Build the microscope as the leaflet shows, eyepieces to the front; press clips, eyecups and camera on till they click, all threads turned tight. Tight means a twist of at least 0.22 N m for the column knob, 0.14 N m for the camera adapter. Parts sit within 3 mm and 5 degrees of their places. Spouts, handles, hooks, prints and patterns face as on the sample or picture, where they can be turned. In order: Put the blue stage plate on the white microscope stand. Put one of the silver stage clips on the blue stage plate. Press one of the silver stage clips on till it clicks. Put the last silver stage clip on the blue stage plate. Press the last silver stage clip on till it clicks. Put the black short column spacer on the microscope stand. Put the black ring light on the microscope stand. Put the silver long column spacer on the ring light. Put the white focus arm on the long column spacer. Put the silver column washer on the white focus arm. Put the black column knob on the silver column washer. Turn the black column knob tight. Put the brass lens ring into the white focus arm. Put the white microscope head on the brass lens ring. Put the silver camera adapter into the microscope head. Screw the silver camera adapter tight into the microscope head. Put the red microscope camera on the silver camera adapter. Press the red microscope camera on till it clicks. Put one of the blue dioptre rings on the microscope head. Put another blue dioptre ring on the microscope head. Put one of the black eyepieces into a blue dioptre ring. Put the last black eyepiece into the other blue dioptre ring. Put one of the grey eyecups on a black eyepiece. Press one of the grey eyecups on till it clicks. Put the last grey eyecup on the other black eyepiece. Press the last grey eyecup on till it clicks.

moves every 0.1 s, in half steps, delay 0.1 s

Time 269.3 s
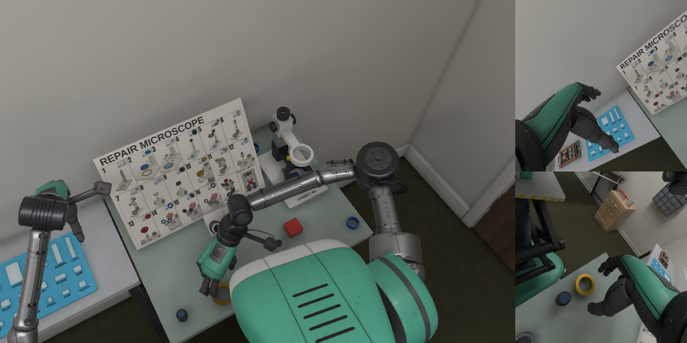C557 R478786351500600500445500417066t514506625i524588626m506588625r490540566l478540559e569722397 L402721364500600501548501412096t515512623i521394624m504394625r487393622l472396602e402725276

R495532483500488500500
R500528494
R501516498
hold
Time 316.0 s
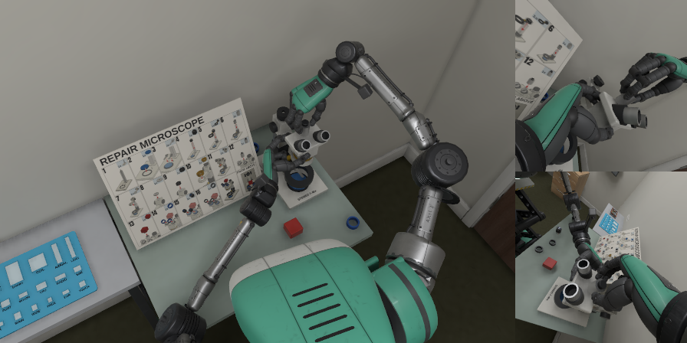C557 R531735438499600500412499452025t515527624i524567625m506567626r491540566l479539559e599710389 L529752433586500551551500414052t516487624i524420625m506419625r490457556l478458551e457781320

Rt500504500i500501500m500500499
Rt500504499i499497499m500497499
R500500500t501510497i499494498m500494497r500500498l500500498
R500500500501508498500t502515495i499490497m500490496r500500497
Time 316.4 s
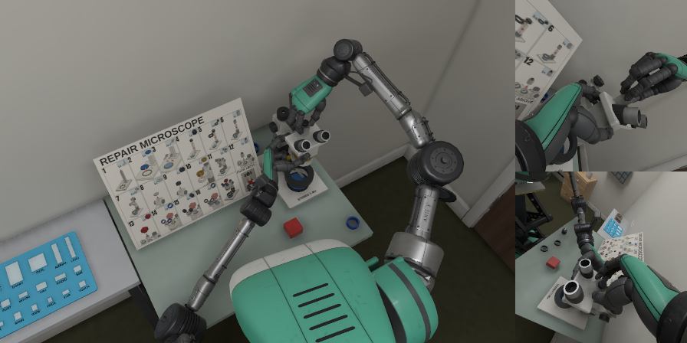C557 R532735438499600500415499448023t515529624i524566625m506566625r491540566l479539560e597710390 L529752433586500551551500414052t516487624i524420625m506419625r490457556l478458551e457781320

R501498498501536498500l501500497e536496483
R501498498502566501500t501515496r500500497
R503498499502590501500r500500497l501501497
R503498499500604500500m500491498
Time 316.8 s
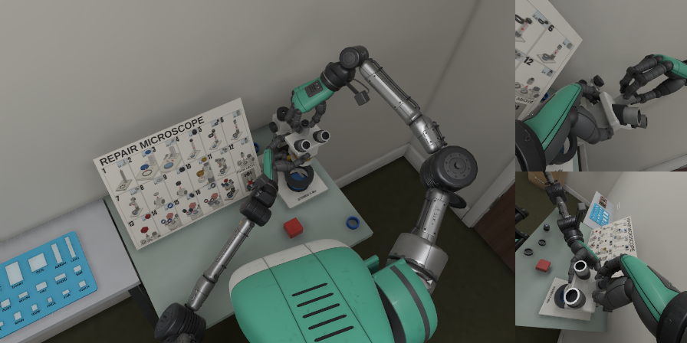C557 R532736438500600500404500470020t515530624i524565625m506565625r491540563l479539557e604710387 L529752433586500550550500414052t516487624i524420625m506419625r490457556l478458551e456781320

R501498498499612502500r499500497l500500498e563504458
R499498497501614503500t502515495m500491497r499500497l500500498
R499498497502612501500
R499498497502612501500
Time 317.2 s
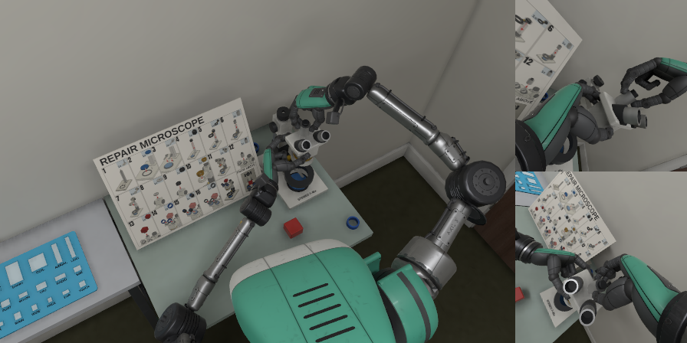C557 R532735438500600500417500556020t515529624i525565625m506565625r490540559l479540553e617711379 L529752433586500550550500414052t516487624i524420625m506419625r490457556l478458551e456781320

R498498499500612500500i498492498r500501498l500501498e483464500 Li498516498m500515497
R498498499500612500500
R501498498500612500500
R500498500500610500500t502511497i499494499m500494498e429446522
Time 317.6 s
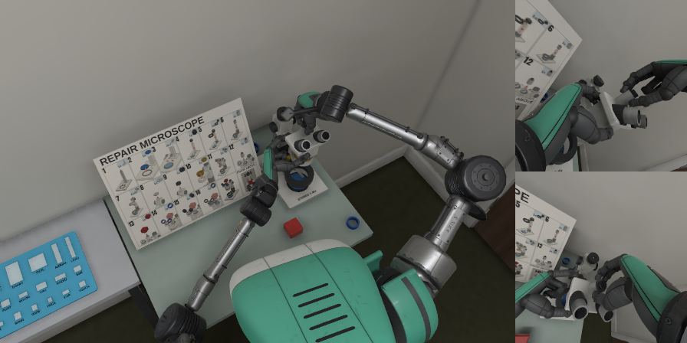C557 R531735438499600500484500599021t515529624i524565625m506565625r490540557l479541552e614705378 L529752433586500550550500414052t515487624i523420625m506419626r490457556l478458551e456781320

R500498500500604500500t500503499i500498499m500498499
R498498499501584498500t500499500i500501500m500501500r500500501l500500501
R498498499501538498500t500499500i500502500m500502500
R501498498500486500500t500499500i500502500m500502500
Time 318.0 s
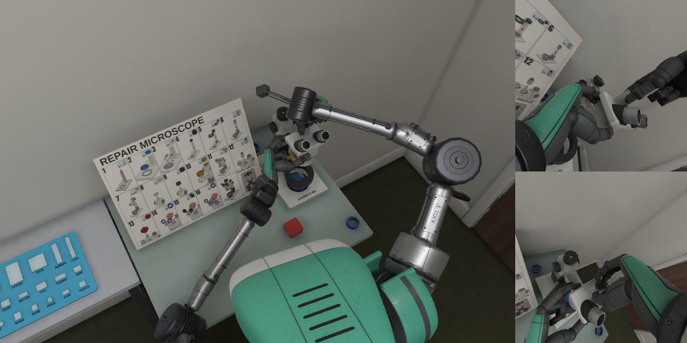C557 R531735438500600501549500587024t514527624i524565625m507566625r490540557l478541552e599696383 L529752433586500551551500414052t516487624i523420625m506419626r490457556l478458551e457781320

R503500499499438502500t501499500i500503500m500503500e554522485
R503500499500404500500t500498500
R503498499500390500500
R503500499500388500500m500501500r500500501l500499501e565554478
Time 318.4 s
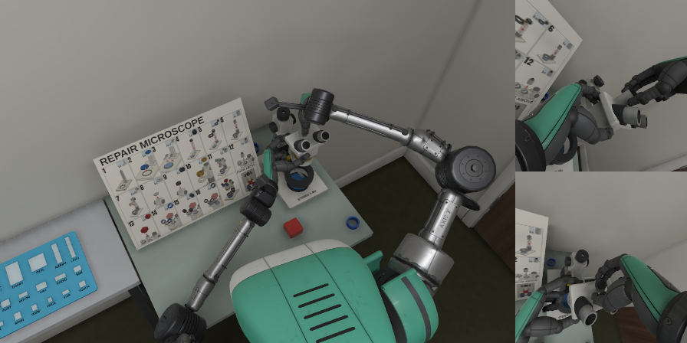C557 R531735438500600500501500600028t515525624i524568625m507569625r490540558l478541552e607700381 L529752433586500551551500414052t515487624i523420625m506419626r490457556l478458551e457780320

R500500500499386502500m500501500r500500502l501498503
R500498500501386503500i499501500r500501505l501498503
R502498501501388503500t500499500r500500504l501499505
R502498501501388503500l500501503e490508511
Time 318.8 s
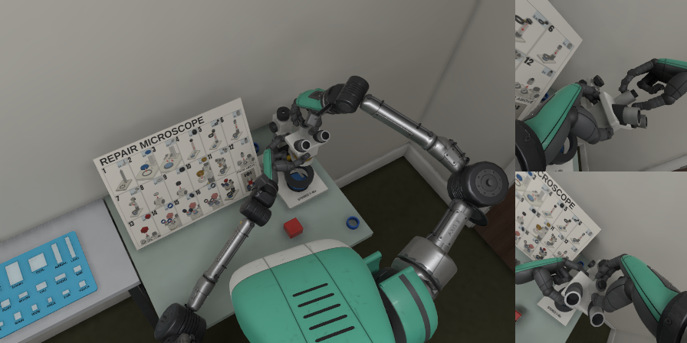C557 R532735438501600500435501576030t515525624i524569625m507570625r490540560l479539555e617710378 L529752433586500551551500414052t516487624i523420625m506419626r490457556l478458551e456781320

R499498502499388502500r500500502l500500503
R499496502499388502500r500500502
R500500500499388502500
R500500500499396502500t500503500i500497500m500497500r500500502l500500501e417488543
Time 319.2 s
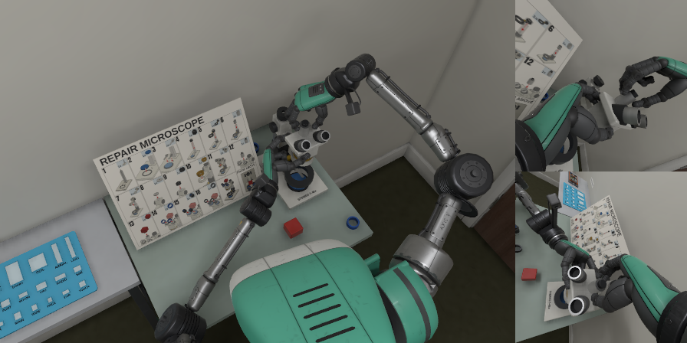C557 R532735438500600500400500494031t515524624i523570625m507570625r490540564l479539559e611711383 L529752433586500551551500414052t516487624i523420625m506419626r490457556l478458551e457781320

R498498499499426502500t500504500i500496500m500495500
R498498499500464500500i500496500m500495500
R503500499501516498500t500504500i500495500m500495500
R503500499501562498500i501500500m499500500
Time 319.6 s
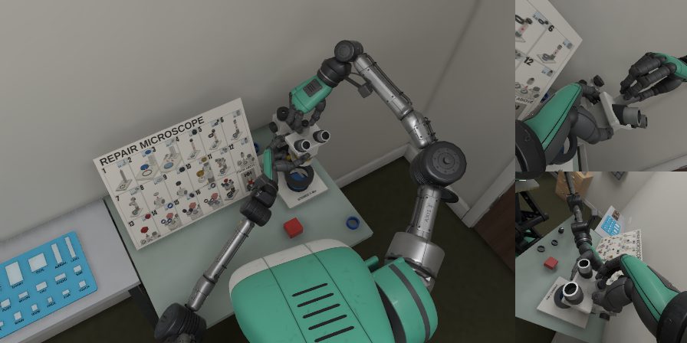C557 R531735438499600500412499453024t515527624i524566625m507566626r490540566l478539560e598709389 L529752433586500551551500414052t516487624i523420625m506419626r490457556l478458551e457781320

R504500499500592500500i500499500m500498499e580506458
R503500499502606501500t502509497i499496498m500494497r500500498l501501498
R501498498502612501500t502514495i498491497m500490496r500500497
R499498497502614501500t502514495l501500497
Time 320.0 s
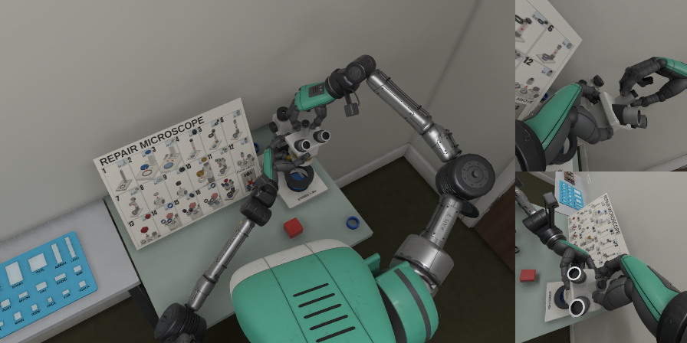C557 R532736438501600500402501518022t515529624i524566625m507566625r490540565l479539559e612710382 L529752433586500550550500414052t515487624i523420625m506419626r490457556l478458551e457781320

R499498497501614503500t502514496i499491498m499490497r500500497l501500497e525492477
R499496497501612503500m499491497r500500497
R499496497502612501500l500500498
R498498499502612501500t502515496r500500497l500500498
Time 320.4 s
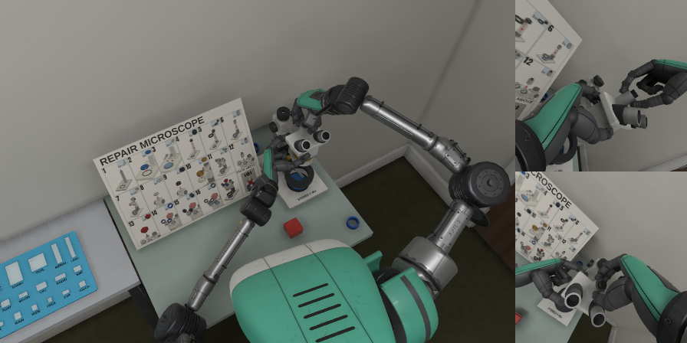C557 R532736438500600500446500584021t515529624i524565625m506565625r491540561l479540555e618710377 L529752433586500550550500414052t515487624i523420625m506419626r490457556l478458551e456781320

R498498499500612500500
R498498499500610500500t501511498i499495499m500494498
R500498500501602498500t500503499i500499499m500499499r500500501l500500501
R500498500501584498500t500500499i500501500m500501500
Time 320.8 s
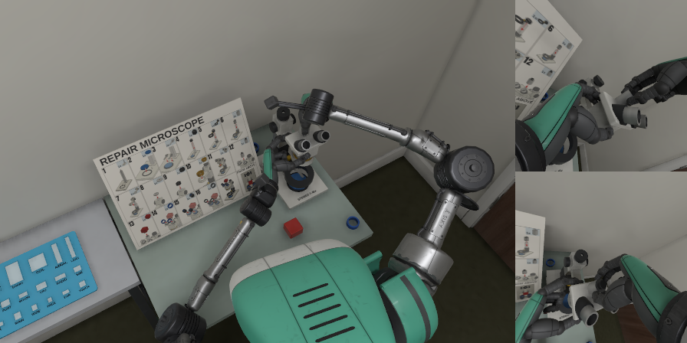C557 R531736438499600500524500597021t515528624i524565625m506564625r491540559l479540554e607701381 L529752433586500551551500414052t516487624i523420625m506419626r490457556l478458551e457781320

R501498498500538500500t500499500i500502500m500502500
R501498498500488500500t501499499i500503500m500503500e508498494
R503498499498438499500t501499500i500503500m500503500
R501500498498404499500
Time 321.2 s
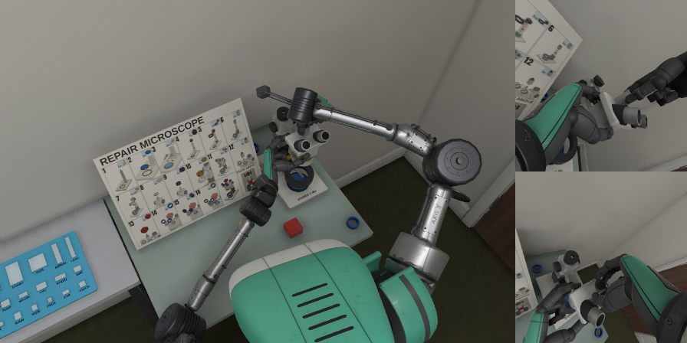C557 R531736438500600501538500592026t515526624i524567625m506567625r491540560l479540555e600698383 L529752433586500551551500414052t516487624i523420625m506419626r490457556l478458551e457781320

R501500498500390500500t500499500e579550474
R503500499502388501500i500501500m500502500r500500502l500500502
R501498498499386502500r500501503l500499502
R502498501499386502500t500499501i499501500r500500504l501499503
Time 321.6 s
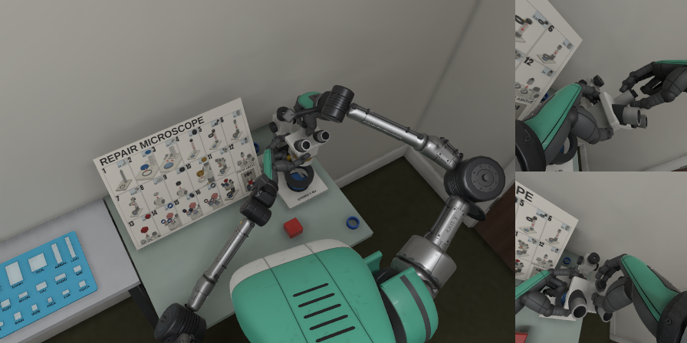C557 R532736438501600500461500592029t515525623i524569625m506569625r491540561l479539556e614707379 L529752433586500551551500414052t515487624i523420625m506419626r490457556l478458551e456781320

R502498501501388503500r499500503l500500502
R502498501501388503500l500500502e490508511
R499498502499388502500r500500502
R499498502499388502500l500500501
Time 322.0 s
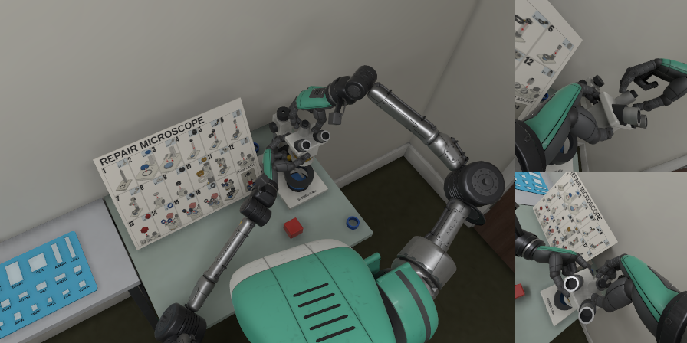C557 R532735438501600501406500534031t515524624i523570625m506570625r490540565l478539558e617712379 L529752433586500551551500414052t515487624i523420625m506419626r490457556l478458551e456781320

R499500502499388502500r500500501
R498500499499396502500t500504500i500498500m500497500e418486541
R498500499500424500500t500505500i500496500m500495500
R500496500502458501500t500505500
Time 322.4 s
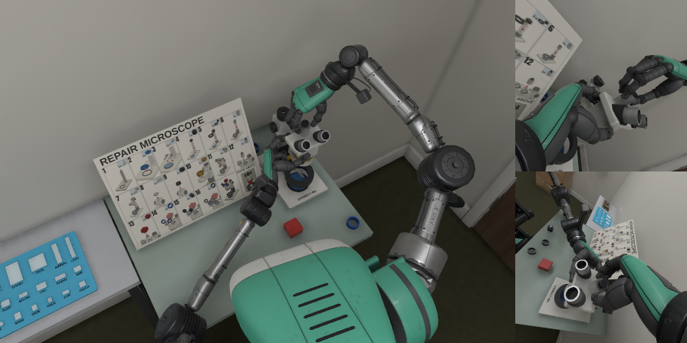C557 R532736438499600500409499459028t515526624i523569625m506568625r490540566l478539559e603711387 L529752433586500551551500414052t516487624i523420625m506419626r490457556l478458551e457781320

R501498498500482500500t500505500i500496500m500495500
Rt500501500i500499500m500499500
Rt501508498i500497499m500497498r500500499l501500499
Rt502514495i499495498m500494497r500500497l501500497
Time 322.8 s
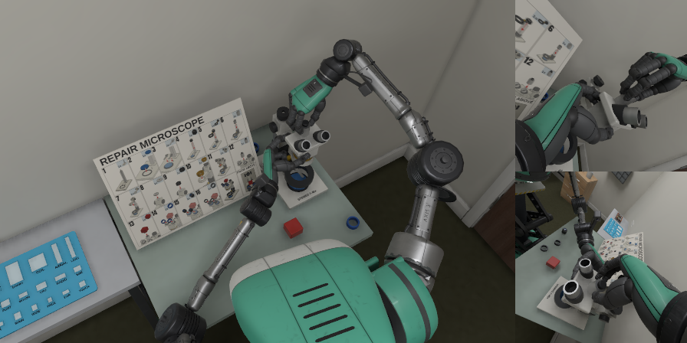C557 R532736438499600500415499448023t515528625i524567625m506566626r490540566l478539559e597710390 L529752433586500551551500414052t515487624i523420625m506419626r490457556l478458551e457781320

R503500499500508500500t502517495i499493498m500492497
R503498499500536500500i499493498r500500497
R501498498501566498500i499492498m500491497r500500497l501501498
R501498498503590499500l501501498e574504462
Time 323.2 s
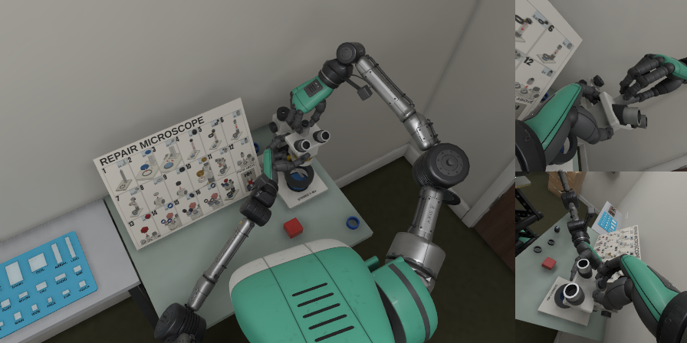C557 R532736438500600500407500463021t515530624i524566625m506566625r490540562l479539556e600710389 L529752433586500550550500414052t516487624i523420625m506419626r490457556l478458551e457781320

R501498498502604501500r500500497l500501498
R501498498501612503500
R501498498501612503500r500501497l500500498
R499498497500612500500e525492477
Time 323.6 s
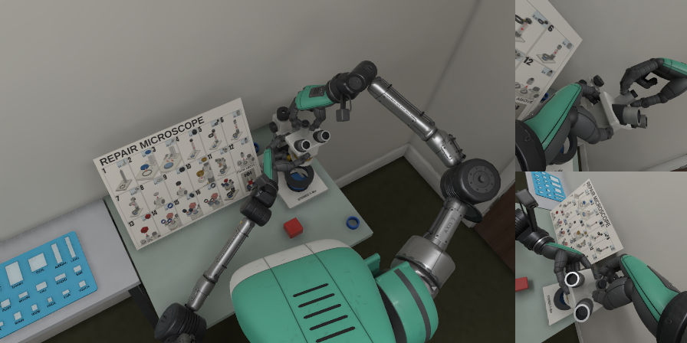C557 R532736438500600500404500528021t515530624i524566625m506565625r490540560l479540554e615712380 L529752433586500550550500414052t516487624i523420625m506419626r490457556l478458551e456781320

R499498497500612500500r500501498l500501498
R498498499500612500500
R498498499500612500500r500501499e464458513
R500500500500614500500
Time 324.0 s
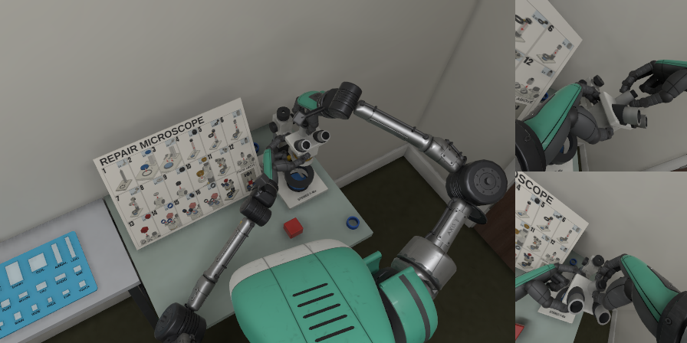C557 R532736438500600500464500593021t515530624i524566625m506565625r490541557l478541552e616709378 L529752433586500551551500414052t516487624i523420625m506419626r490457556l478458551e456781320

R500498500500612500500t501511497i499495499m500494498e429444522
R499498502501604498500t500503499i500499499m500498499
R500498500501584498500t500499500i500501500m500501500r500499500e429458516
R500500500500538500500t500499500i500502500m500502500
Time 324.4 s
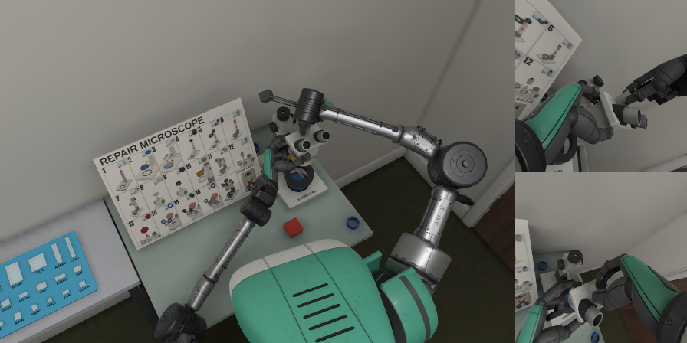C557 R531736438500600500540500592022t514528624i524566625m506565625r490542557l478541552e603699382 L529752433586500551551500414052t516487624i523420625m506419626r490457556l478458551e457781320

R500498500500488500500t501499500i500503500m500503500
R503500499498438499500t501499500i500503500m500503500
R503500499500404500500t501499500i500502500
R503500499500390500500i500499500e578554476
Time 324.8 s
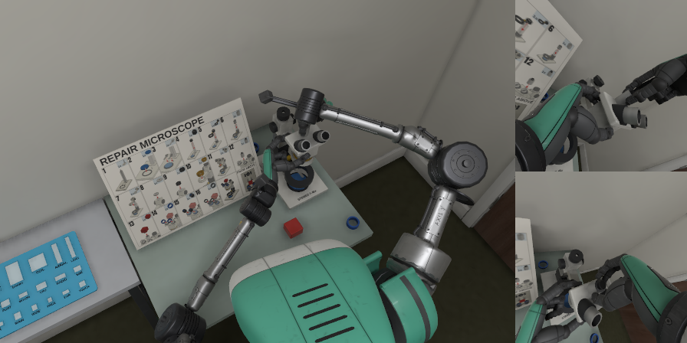C557 R531736438500600500522500598028t515526625i524569625m506568625r491541557l478541552e603699382 L529752433586500551551500414052t516487624i523420625m506419626r490457556l478458551e457781320

R501500498500386500500
R500498500499386502500t500498500i500499500r500500502l500499502
R502498501499388502500i500501501m500501500e529534489
R502498501501388503500
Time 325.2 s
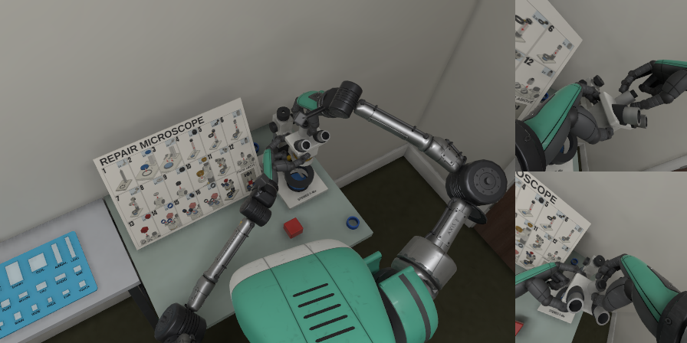C557 R532736438501600500443501582028t515525624i524568625m506569625r491541558l478540553e616709378 L529752433586500551551500414052t516487624i523420625m506419626r490457556l478458551e456781320

R500498500501388503500r499501504l500500502
R499498502499388502500r500500504
R499498502499388502500r500500503e448490535
R500498500499388502500r500500502l500500502
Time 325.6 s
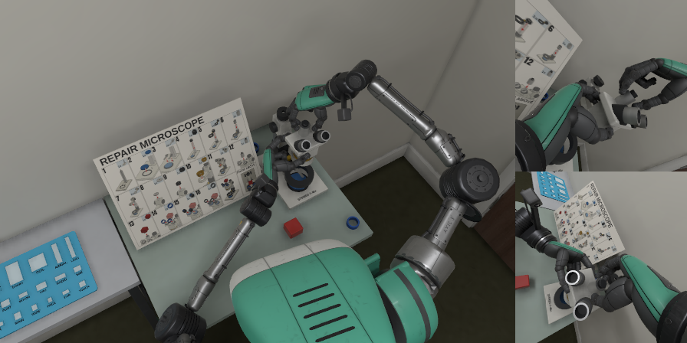C557 R532736438501600500401501515030t515524624i524569626m506570625r490541562l478540555e614712381 L529752433586500551551500414052t516487624i523420625m506419626r490457556l478458551e456781320

R500498500499394502500t500504500i500496500m500497500r500499504l501499505
R498500499499424502500t500505500i500494500m500496500
R498500499500466500500t500505500i500494500m500496500
R503500499501518498500t500505500i499499499m500496500e515496493
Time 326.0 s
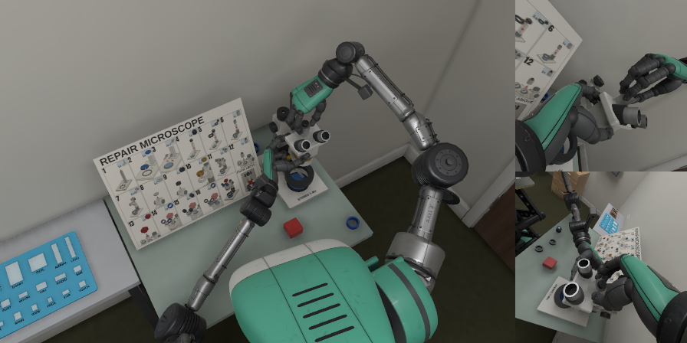C557 R532736438499600500412499452024t515527625i524566626m506567625r490540566l479539560e600710389 L529752433586500551551500414052t516487624i523420625m506420626r490457556l478458551e457781320

R504500499501560498500t500501500i499497499m500501500
R504500499500592500500t501507498i499494498m500497499r500500499l500500499
R503500499500608500500t502512496i499490498m500494497r500500497l500500497e577506455
R501500498502612501500t502516494i498489497m500490496l501500497
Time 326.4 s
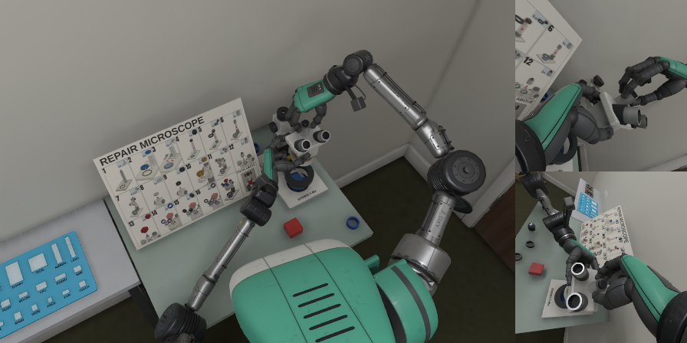C557 R532736438501600500401501488023t514529625i524566626m506567625r490540566l479539560e608711385 L529752433586500550550500414052t516487624i523420625m506419626r490457556l478458551e457781320

R499498497502612501500t502515495i498489497r500500497
R500498500501614503500m499492497r500500497l501501497
R500498500501614503500r500500497e506480487
R499498497502612501500r500500497
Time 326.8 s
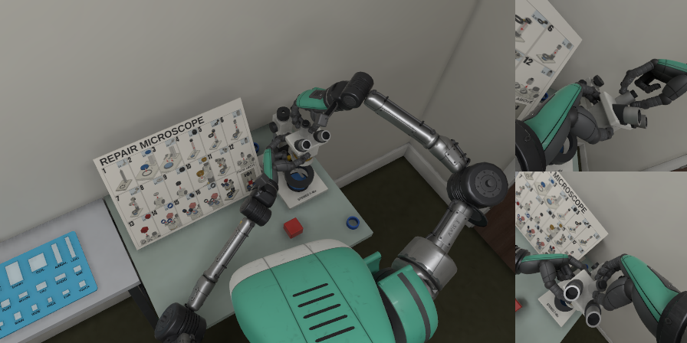C557 R532736438500600500431500572020t515530624i524565625m506566625r490540562l479540556e618712378 L529752433586500550550500414052t516487624i523420625m506419626r490457556l478458551e457781320

R498498499501612498500r500500497l500500498
R497498501500612500500
R500498500500610500500t501511497i499493498m500495498l500500499e429446522
R500498500500602500500t500503500i500498500m500499500r500500501l500500501
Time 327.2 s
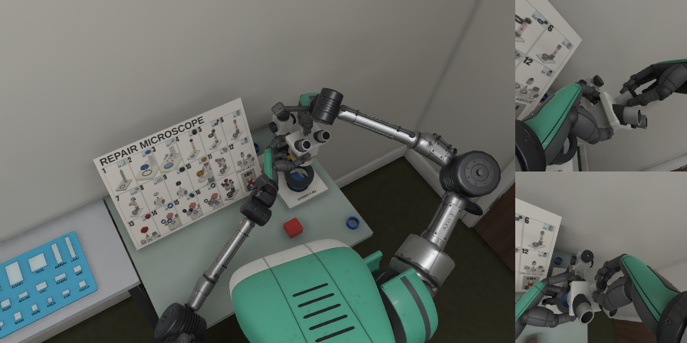C557 R532736438499600500505500600020t515529624i524564625m506565624r491540559l479540553e611703380 L529752433586500550550500414052t516487624i523420625m506419626r490457556l478458551e457781320

R500498500501584498500t500499500i500501500m500501500
R500498500501538498500i500502500m500502500
R501498498500486500500t501499499i500503500m500503500e510500495
R503500499500436500500t501499499i500503500m500504500
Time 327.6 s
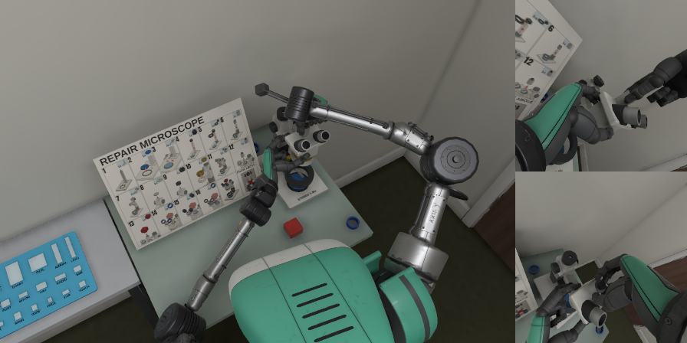C557 R531736438500600500547500588025t514526624i525566625m506566624r491540560l479540554e598696383 L529752433586500550550500414052t516487624i523420625m506419626r490457556l478458551e457781320

R503500499500404500500m500502500
R503500499500390500500e578552476
R501500498499388502500m500499500
R501498498501386503500t500499501i500502500r500500502l500500502 Lt502470494m500516496
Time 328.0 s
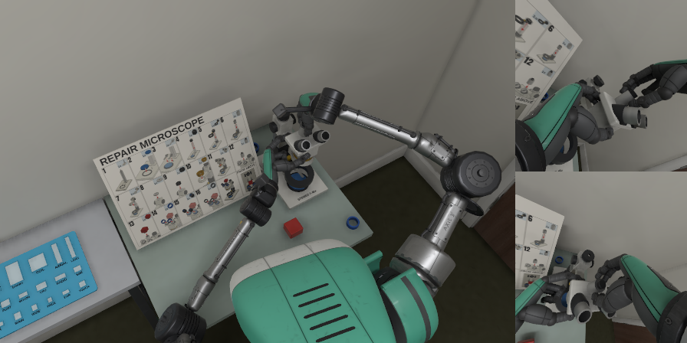C557 R532736438501600500481500598028t515526623i525568626m506569625r491540560l479540554e611704380 L529752433586500551551500414052t515487624i523420625m506419626r490457556l478458551e456781320

R500498500501386503500i499502500m500500501l500499503
R502498501499388502500i499501500m501501501l500499504e508522501
R502498501499388502500t500499500r500500502
R499498502501388503500
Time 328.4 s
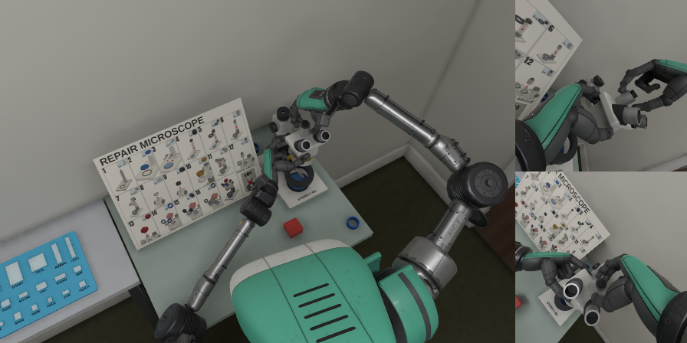C557 R532736438501600500415501553030t515524624i524570626m506569625r491540562l479539558e618711378 L529752433586500551551500414052t515487625i523420625m506419626r490457556l478458551e457781320

R499498502501388503500r500500502l500500501e448490535
R499498502499388502500r500500502
R498498499499396502500t500503500i500496500m500496500r499501502l500500501
R498500499499424502500t500504500i500494500m500494500
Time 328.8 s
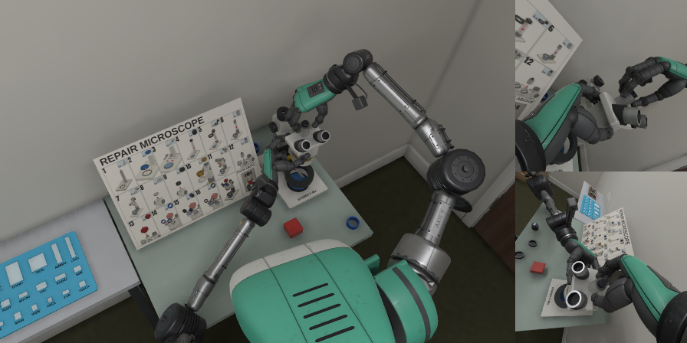C557 R532736438500600500403500474031t515524624i524570626m507569626r491540565l478539559e607710385 L529752433586500551551500414052t515487625i523420625m506419626r490457556l478458551e456781320

R500500500500458500500t500504500i500494500
R503498499501482498500t500504500i500499499m500500499r500500501
Rt500504500i500500499
R503500499500500500500t500503499i499495499m500496499
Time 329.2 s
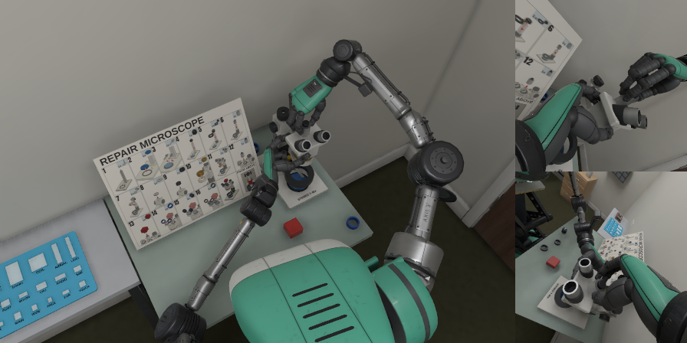C557 R532736438500600500415500448024t515528624i524567626m507566625r490540566l478539560e597710390 L529752433586500551551500414052t515487624i523420625m506419626r490457556l478458551e457781320

Rt501508498i499491499m499491498r500500498l501500498
R500498500500508500500t502510497i499490498m499490497r500500497
R500500500500536500500t502513497i499491498l501501497e536496483
R503500499500566500500t502515495i498491497m500491496r500500497
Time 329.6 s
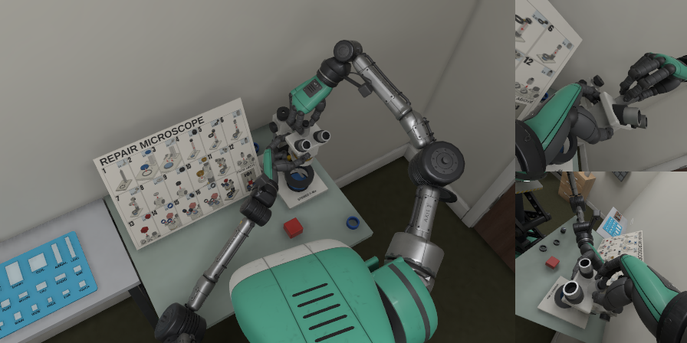C557 R532736438500600500414499449021t515528624i524565626m506565625r490540564l479539558e598710389 L529752433586500551551500414052t515487625i523420625m506419626r490457556l478458551e457781320

R503498499502590501500t502517495i498490497m500491497r500500497l501500497
R503500499502598501500t502518495i498489497l500500498
R501498498502578501500r500500497l500500498
R501498498499554502500l500500498e531498477
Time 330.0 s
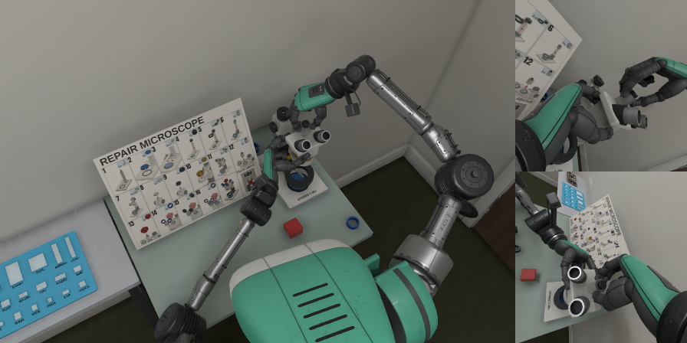C557 R532736438500600500401500512020t514529624i524564626m506564625r490540561l479540555e611711382 L529752433586500550550500414052t515487625i523420625m506419626r490457556l478458551e456781320

R500500500500542500500t503517494m500490496r500501497l500501498
R501500498502538501500
R501500498502538501500
R501498498500544500500r500501498l500501498
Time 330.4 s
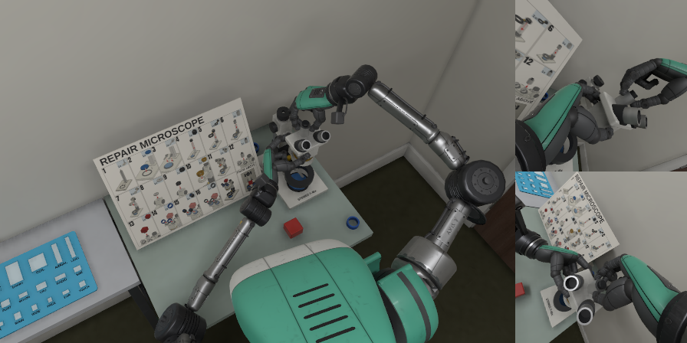C557 R532736438499600501409499542020t515529624i524564626m506564625r490541558l478541553e617711379 L529752433586500550550500414052t515487625i523420625m506419626r490457556l478458551e457780320

R501500498498570499500
R501500498498596499500
R499500497501610498500r499501499e482466502
R499500497501612498500
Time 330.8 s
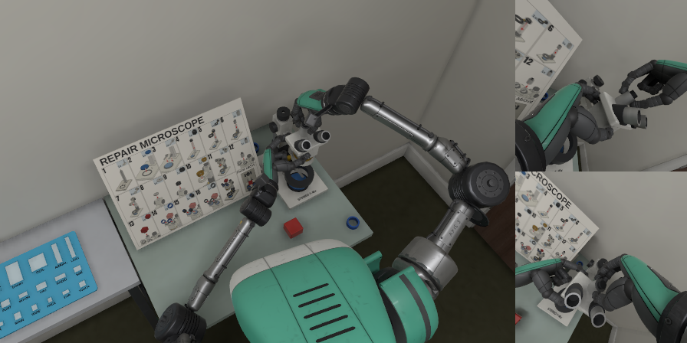C557 R532736438499600500446500584020t515529624i524564626m506564625r490542556l478542551e618710377 L529752433586500550550500414052t515487625i523420625m506419626r490457556l478458551e457780320

R500500500500612500500
R500500500500610500500t502513497i498492498m500494498r500501500
R498500499501604498500t500504499i500498499m500498499r501500500
R498498499501584498500t499500500i500501500m500501500
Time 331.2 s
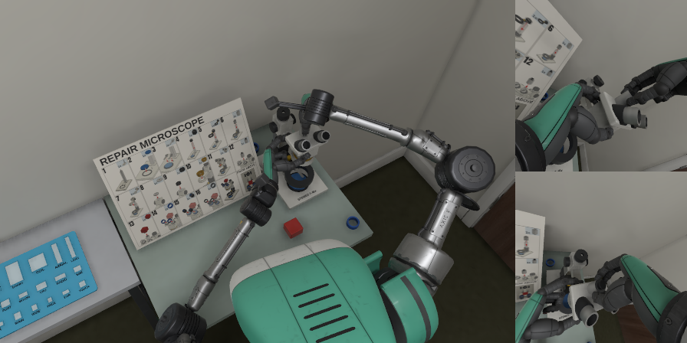C557 R532736438499600500524500597021t515528624i524564626m506563625r490542556l478542551e607701381 L529752433586500551551500414052t515487625i523420625m506419626r490457556l478458551e457780320

R498498499500538500500t500499500i500502500m500502500r500499500
R501500498500486500500t501499500i500503500m500502500
R503500499500438500500t501498500i500503500m500503500
R503500499498404499500t501497500i500504500m500504500
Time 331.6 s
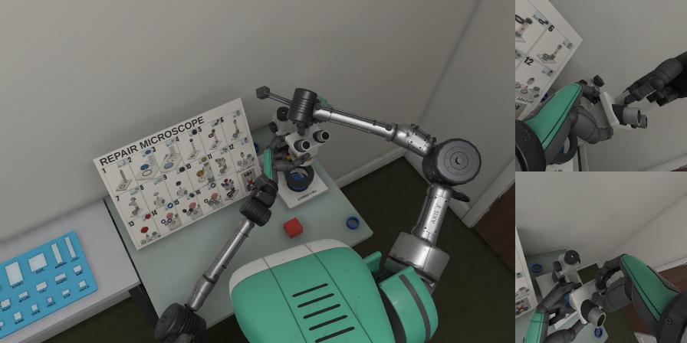C557 R531736438500600501538500592025t514526624i524566626m506566625r490542556l478542551e600698383 L529752433586500551551500414052t515487625i523420625m506419626r490457556l478458551e457780320

R503498499500390500500m500503500e577550474
R503498499500388500500t500499500i500503500r500499502l500499502
R500498500499386502500i500501500r500499506l500499503
R500498500499386502500i499500500l501497504
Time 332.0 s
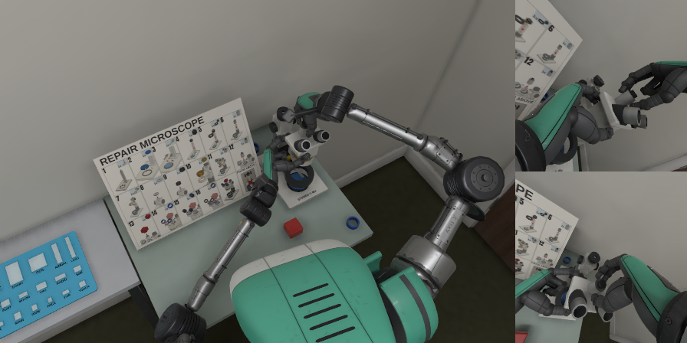C557 R532736438501600500461501592031t515524624i524570626m506569625r490541557l478541552e614707379 L529752433586500551551500414052t515487625i523420625m506419626r490457556l478458551e456781320

R502498501501388503500l501499505e509518499
R502498501501388503500r500500502
R499496502501388504500r500500502l500500503
R497498501499388502500r500500502
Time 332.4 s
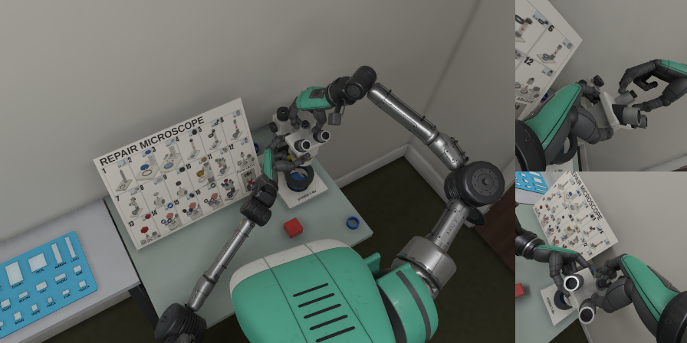C557 R532736438501600500406501534031t515524624i524570626m506569625r490540563l479539557e617712379 L529752433586500551551500414052t515487625i523420625m506419626r490457556l478458551e456781320

R499498502499388502500r500500502l500500502e428490543
R500498500499396502500t500503500i500496500m500497500r500500503
R498498499499426502500t500504500i500494500m500495500r500500502
R498500499500458500500t500504500i500494500m500495500
